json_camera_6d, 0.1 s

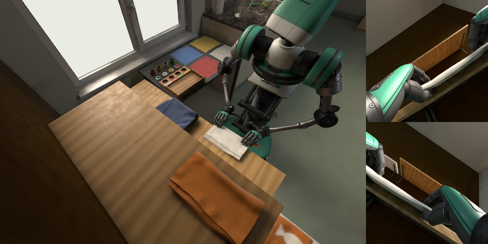R 250 30 1118, -52 82 -25, -15 -38 -91, 10, tips 15 33 125, 21 58 126, 4 57 126, -12 55 122, -28 64 110. L 380 130 1039, -76 64 -10, 29 47 84, 9, tips 15 -34 125, 22 -58 126, 4 -57 127, -13 -57 122, -28 -56 110. Base. Camera 949, -6 -58 -81
{"right": {"position": [0.250, 0.030, 1.118], "rotation": [0.844, 0.433, -0.317, -0.150, -0.377, -0.914], "gripper": 0.010, "thumb": [0.015, 0.033, 0.125], "index": [0.021, 0.058, 0.126], "middle": [0.004, 0.057, 0.126], "ring": [-0.012, 0.055, 0.122], "little": [-0.028, 0.064, 0.110]}, "left": {"position": [0.380, 0.130, 1.039], "rotation": [-0.578, -0.611, 0.541, 0.287, 0.468, 0.836], "gripper": 0.009, "thumb": [0.015, -0.034, 0.125], "index": [0.022, -0.058, 0.126], "middle": [0.004, -0.057, 0.127], "ring": [-0.013, -0.057, 0.122], "little": [-0.028, -0.056, 0.110]}, "base": [0.000, 0.000, 0.000]}

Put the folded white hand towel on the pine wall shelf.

{"right": {"position": [0.250, 0.027, 1.117], "rotation": [0.844, 0.433, -0.317, -0.150, -0.377, -0.914], "gripper": 0.000, "thumb": [0.015, 0.038, 0.125], "index": [0.021, 0.050, 0.125], "middle": [0.004, 0.049, 0.125], "ring": [-0.012, 0.048, 0.121], "little": [-0.028, 0.058, 0.110]}, "left": {"position": [0.381, 0.129, 1.037], "rotation": [-0.579, -0.610, 0.541, 0.289, 0.467, 0.836], "gripper": 0.000, "thumb": [0.015, -0.039, 0.125], "index": [0.021, -0.051, 0.126], "middle": [0.004, -0.050, 0.126], "ring": [-0.013, -0.050, 0.122], "little": [-0.027, -0.050, 0.110]}, "base": [0.000, 0.000, 0.000]}
